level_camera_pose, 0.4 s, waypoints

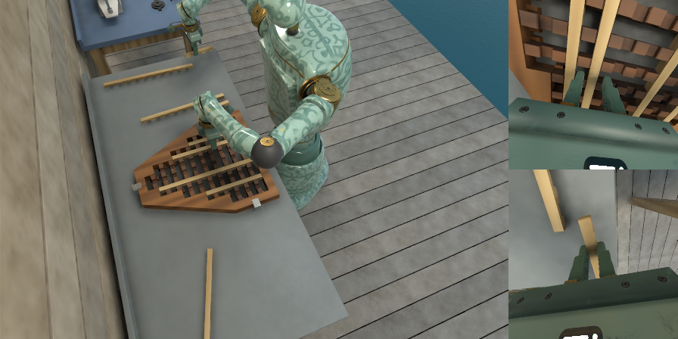R -265 1036 1265, 0 100 0, -44 0 90, 15. L -149 1027 739, -1 100 0, 36 1 -93, 30. Base. Camera 1080, 1 86 52, 100 -1 0
R434759566500600500456500590015 L463757435499600500536501407030 B500500500

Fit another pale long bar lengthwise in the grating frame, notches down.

R438750552501600501457500590000 L468745428
